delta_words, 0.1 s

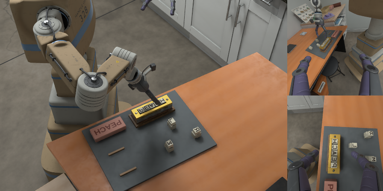R 7 1238 1018, 40 89 21, 48 -1 -88, 88, tips 0 -53 146, 0 52 147. L 39 1108 1377, -33 54 -77, -83 23 51, 126, tips 0 75 146, 0 -74 147. Base. Camera 2137, -1 78 63, 100 2 0

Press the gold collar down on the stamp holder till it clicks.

done
